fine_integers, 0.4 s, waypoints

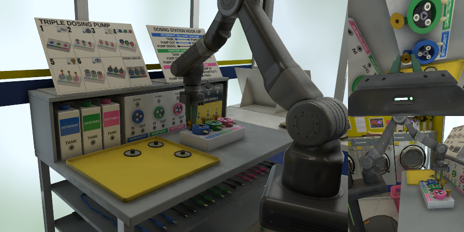R 537 -331 97, 0 0 -100, -89 46 0, 27. Base. Camera 93 826 418, 40 -88 -24, -91 -42 1
53695,-33071,9655,-16360,26804,-7,2715,0,0,0

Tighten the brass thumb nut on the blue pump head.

53746,-33039,9637,-3123,31267,7,1906,-31,-20,4
